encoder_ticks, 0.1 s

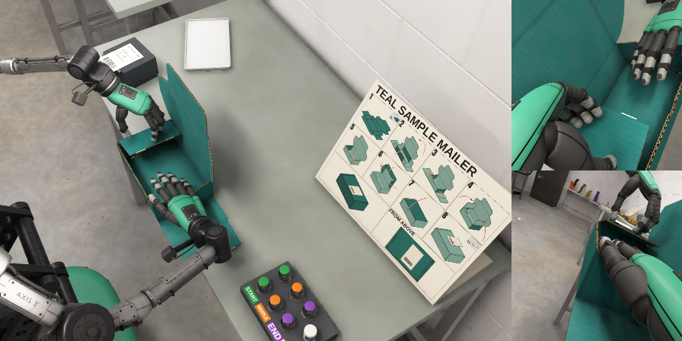R joints 31 38 -41 72 116 -74 -84, 420 -120 827, -20 48 -85, 9 88 47, 29, tips 52 104 74, 27 144 97, 4 153 102, -17 145 97, -39 121 87. L joints 30 40 -38 115 49 -67 13, 449 78 926, -6 -13 -99, -80 60 -3, 52, tips 15 -14 124, 22 -81 126, 4 -80 125, -13 -81 121, -27 -83 109. Torso joints 316. Base. Camera 245 -849 1947, 30 53 -79, 86 -51 -1
2400,2476,1579,2867,3369,1203,1093,29,52,104,74,27,144,97,4,153,102,-17,145,97,-39,121,87,2384,2506,1615,3359,2609,1285,2193,52,15,-14,124,22,-81,126,4,-80,125,-13,-81,121,-27,-83,109,316,0,0,2048

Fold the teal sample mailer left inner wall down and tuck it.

2401,2471,1574,2855,3365,1201,1091,30,53,103,76,27,143,97,4,153,103,-17,145,97,-40,121,87,2411,2517,1598,3335,2675,1284,2072,52,15,-13,124,22,-80,126,4,-81,125,-13,-81,121,-27,-84,109,316,0,0,2048
